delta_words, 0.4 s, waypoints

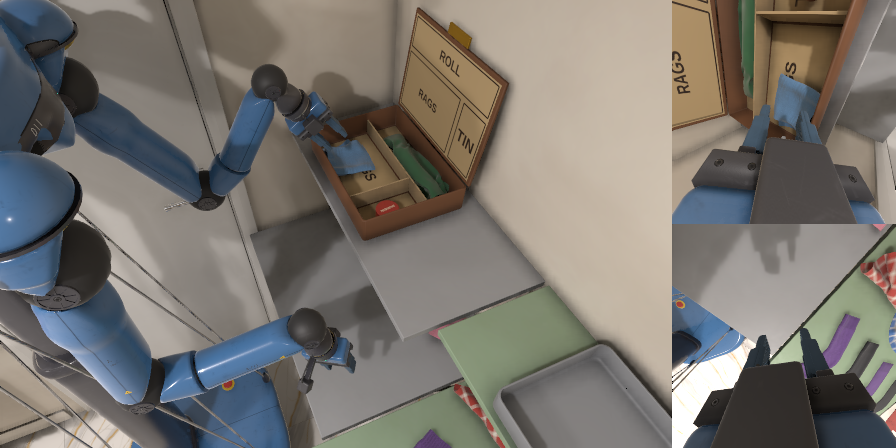R -45 1012 450, 24 97 10, 94 -21 -25, 45. L -43 702 883, 55 81 19, -77 58 -26, 39. Base. Camera 1196, -4 75 65, 100 5 0

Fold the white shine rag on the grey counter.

R right 0 L left 23 up 3 near 71 tipaway 2 cw 4 tipright 5 open 3 B500500500
